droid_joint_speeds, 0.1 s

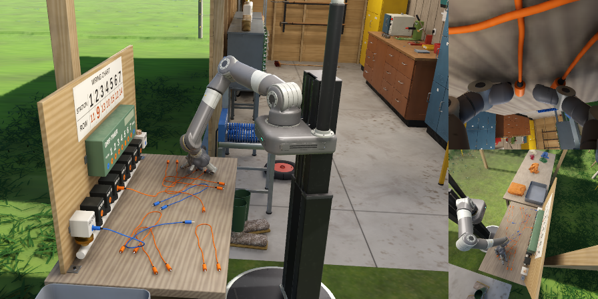R joints 68 79 37 109 95 -85 -68, 344 -379 11, -31 -51 -80, 78 -62 10, 22, tips 0 -24 158, 30 122 159, 0 21 160, -30 125 156. Torso joints 942. Base. Camera 589 1739 1005, -15 -91 -38, -99 15 3

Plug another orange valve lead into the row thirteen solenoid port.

[0.00, -0.01, 0.01, 0.00, 0.02, -0.01, -0.01, 0.86, 0.000, 0.000, 0.000, 0.000, 0.012, -0.011, 0.000, 0.000, 0.000, 0.000, 0.000, 0.000, -0.015, 0.000, 0.000, 0.00]
